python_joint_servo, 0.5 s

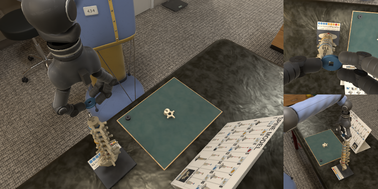R joints 143 26 -131 96 -74 45 40, 765 -200 1130, -1 0 -100, -32 95 1, 24, tips 0 -25 159, 15 21 160, -15 22 160. Torso joints 522. Base. Camera 1097 -186 1551, -56 23 -79, 41 91 -3
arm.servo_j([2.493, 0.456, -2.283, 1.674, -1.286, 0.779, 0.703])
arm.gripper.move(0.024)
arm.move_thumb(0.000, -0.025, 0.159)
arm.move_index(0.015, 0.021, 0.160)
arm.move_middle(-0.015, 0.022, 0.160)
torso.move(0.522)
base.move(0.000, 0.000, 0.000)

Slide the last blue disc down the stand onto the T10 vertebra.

arm.servo_j([2.475, 0.466, -2.298, 1.673, -1.277, 0.748, 0.693])
arm.gripper.move(0.010)
arm.move_thumb(0.000, -0.021, 0.157)
arm.move_index(0.015, 0.017, 0.158)
arm.move_middle(-0.015, 0.017, 0.158)
